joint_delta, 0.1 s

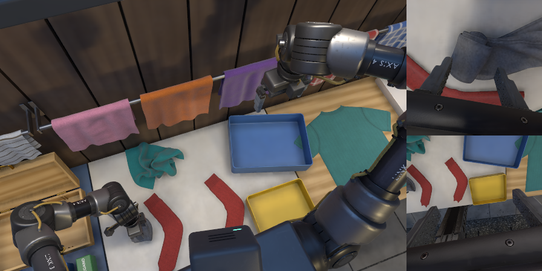R joints -21 142 46 116 -75 47 154, 413 -329 607, 0 0 -100, 0 -100 0, 110. L joints 67 23 -116 100 -61 -19 -107, 356 181 54, -14 1 -99, 99 -5 -14, 65. Torso joints 880. Camera 111 17 1284, 38 -17 -91, -39 -92 0

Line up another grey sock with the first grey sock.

L495513495555506416552500
